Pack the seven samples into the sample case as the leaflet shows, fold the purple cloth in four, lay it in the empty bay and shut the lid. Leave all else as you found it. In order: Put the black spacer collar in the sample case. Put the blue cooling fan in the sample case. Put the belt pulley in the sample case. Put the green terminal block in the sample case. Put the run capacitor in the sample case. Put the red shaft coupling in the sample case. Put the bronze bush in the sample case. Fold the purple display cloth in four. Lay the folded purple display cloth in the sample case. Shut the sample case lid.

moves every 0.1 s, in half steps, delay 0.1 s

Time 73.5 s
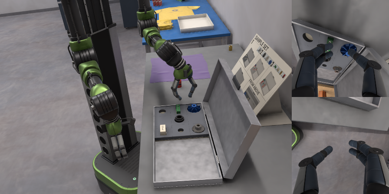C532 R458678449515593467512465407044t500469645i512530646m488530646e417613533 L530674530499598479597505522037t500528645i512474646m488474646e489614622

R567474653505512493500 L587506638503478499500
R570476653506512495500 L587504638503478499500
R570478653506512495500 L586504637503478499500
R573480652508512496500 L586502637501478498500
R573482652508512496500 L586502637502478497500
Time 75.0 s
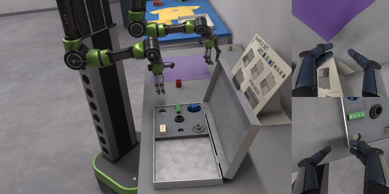C532 R504669543506598482483483403046t500468645i512531647m488531647e413614537 L584674616508598483578504563037t500528645i512474646m488474646e481613619

R585502648521512505500 L582492642502480497500
R584506646521512505500 L581490643502480497500
R577512635519512504500 L581490643502482497500
R568516620515510503500 L579490642502482497500
R551522588512508501500 L578490641502482497500
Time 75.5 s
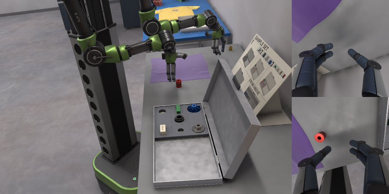C532 R520671574500600495475495403046t500468645i512531647m488531647e432612542 L601673646512598485568503573037t500528645i512474646m488474646e501613622

R535524558 L578490641502480497500
R518518530506502499500 L576492640502480497500
L576496637502482497500
L571502626502484497500
R498500499 L562508611502486497500
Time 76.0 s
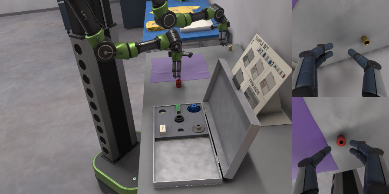C532 R526674584500600500472499404046t500468645i512531647m488531647e438610544 L618673675516598487558502581037t500528645i512474646m488474646e523606634

L549516580502488497500
L532520552
L517516524
L506508509501498498500
hold
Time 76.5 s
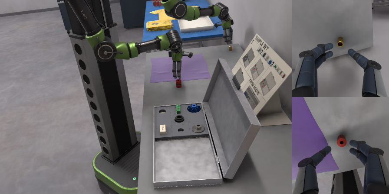C532 R526675584500600500472500404046t500468645i512531647m488531647e438611544 L627676689518598488553501585037t500528645i512474646m488474646e533600642

hold
hold
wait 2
R497498501 L496496499
hold
hold
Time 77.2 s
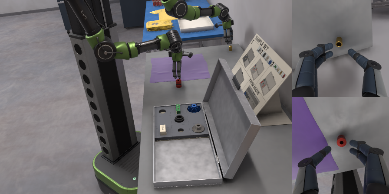C532 R526674584500600500472500404046t500468645i512531647m488531647e438611544 L627677689518598489552500585037t500528645i512474646m488474646e533600642

hold
hold
R496520499
R495538497
R493552495
R495548497t500503500i500497500m500497500 L497496498
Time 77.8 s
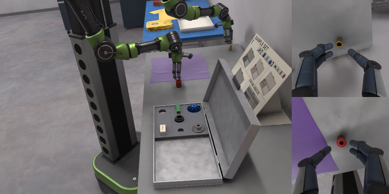C532 R526678584500600500472500404046t500468645i512531647m488531647e438610544 L627676689518598489552500585037t500528645i512474646m488474646e533600642

R496542499t500506499i500495499m500495499
R497532501t500502500i500498500m500498500
Rt500507499i500494499m500494499
R498508499t500499500i500501500m500501500 L497498501
hold
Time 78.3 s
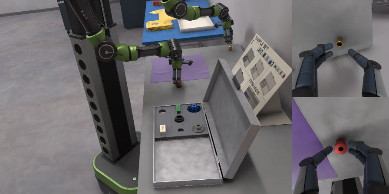C532 R526686583500600500472500404036t500473645i512526646m488526646e439610544 L627676689518598489552500585037t500528645i512474646m488474646e533600641

Rt500502501i500497501m500497501
Rt500509501i500490501m500490501
Rt500506499i500496499m500496499
Rt500502500i500497500m500497500
Rt500503499i500497499m500496499
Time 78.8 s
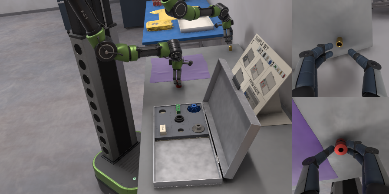C532 R526686583500600500472500404027t500478645i512522647m488522647e439610544 L627676689518598489552500585037t500528645i512474646m488474646e533600641

R497498501t500514496i500488497m500488497
Rt500524490i500480493m500480493
Rt500528486i500478491m500478491
Rt500526487m500478491
Rt500525488i500478491
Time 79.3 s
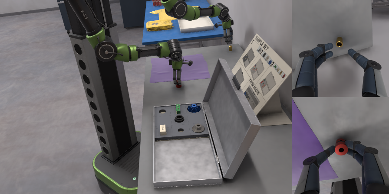C532 R526686583500600500472500404022t500481644i512520646m488520646e439610544 L627676689518598489552500585037t500528645i512474646m488474646e533600642

Rm500477491
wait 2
R495468497
R492436487
R481410458
R466410423
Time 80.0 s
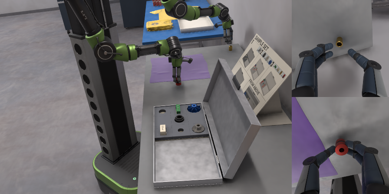C532 R525678581500600500472500404022t500481644i512520646m488520646e436611543 L627676689518598489552500585037t500528645i512474646m488474646e533600641

R450430390
R440456369497502501500
R436476356
R436484354496500502500
R436486354496500502500
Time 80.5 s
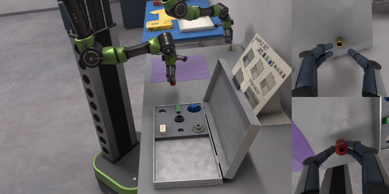C532 R514668555501600499471499404022t500481644i512520646m488520646e422613538 L627676689518598489552500585037t500528645i512474646m488474646e533600642

R436488354
R434488353496500502500
R435494355496500502500
R444516374
R453540399496500502500
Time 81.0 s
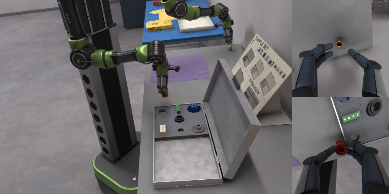C532 R501666525500600498471498404022t500481644i512520646m488520646e415614538 L627676689518598489552500585037t500528645i512474646m488474646e533600642

R469554435
R483554464
R493538485
Rt500524489m500477490
hold
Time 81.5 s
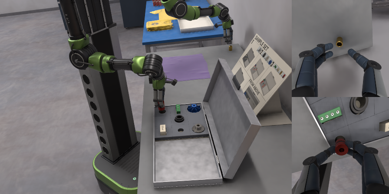C532 R498676517499600497471496404022t500481644i512520646m488520646e415614537 L627676689518598489552500585037t500528645i512474646m488474646e533600642

hold
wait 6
R499500502
R501502503499500502500
R502506501
R502508501
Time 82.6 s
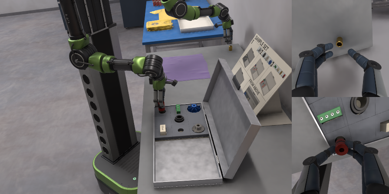C532 R498676517498600496472496404022t500481644i512520646m488520646e415614537 L627676689518598489552500585037t500528645i512474646m488474646e533600642

R500510500
R499512502
R497514501
R497514501
R497514501t500523490i500477490m500476490
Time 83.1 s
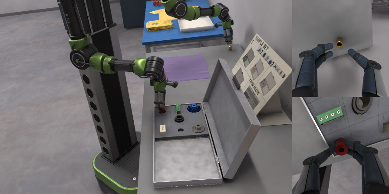C532 R498679517498600496471495404022t500481644i512520646m488520646e416614537 L627676689518598489552500585037t500528645i512474646m488474646e533600642

R498512499
R497514501
R497514501
R497512501
R498510499
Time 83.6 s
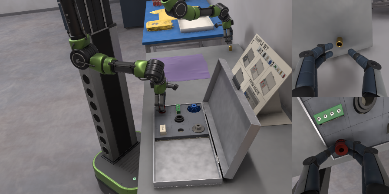C532 R498682517498600496471495404022t500481644i512520646m488520646e416614537 L627676689518598489552500585037t500528645i512474646m488474646e533600642

R498506499
R497504501
hold
R497500501
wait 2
Rt500513495i500487495m500487495 L499518497
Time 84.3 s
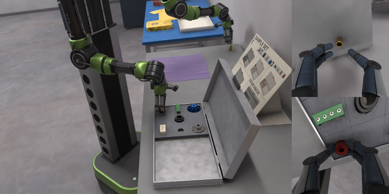C532 R499683517498600496471495404022t500481644i512520646m488520646e416614537 L627676689518598489552500585037t500528645i512474646m488474646e533600642

Rt500501500i500499500m500499500 L499536494
Rt500499500i500501500m500501500 L500548493
Rt500498500i500502500m500503500 L502544494502500501500t500497500i500503500m500503500
Rt500497500i500503500m500503500 L502538497i500502500
R497496501t500497500i500503500m500503500 L502530497t500490497i500508498m500508498
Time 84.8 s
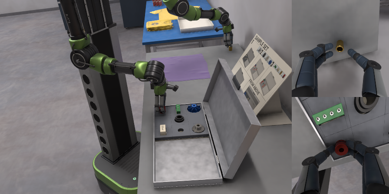C532 R499683517498600496471495404028t500478644i512523646m488523647e416614537 L627685688517598489552500585033t500526645i512475646m488476646e537597643

R494470501 Lt500495500i500506500m500506500
R488440504t500498500i500502500m500502500 L498506499t500490501i500510501m500510501
R460416512t500498501 Lt500500501i500500501m500500501
R428410521t500498501i500501500 Lt500488496i500509497m500510497
R391426532503500499500t500498501i500501500m500501500 Lt500499500i500501500m500502500
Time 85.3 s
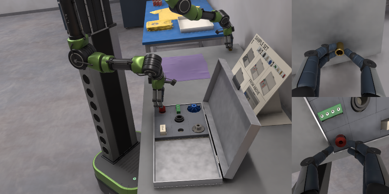C532 R495674518498600496472495404034t500475645i512525646m488526647e414614538 L628687688517598489552500585019t500518645i512482647m488483647e539596644

R370446537504500498500 Lt500490496i500509497m500510497
R368464540506500499500t500499500 Lt500481492i500517494m500516494
R380474536506500499500 Lt500474487i500522491m500521491
R405480529 Lt500476488m500520491
R430486520 L498498499
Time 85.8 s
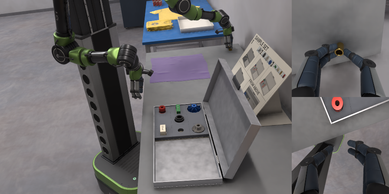C532 R469663526500600499471499404036t500473645i512526647m488526647e389609552 L628687688517598489552500585012t500514643i512484646m488486646e539596644

R459492510
hold
hold
hold
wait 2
L487470491500502500500
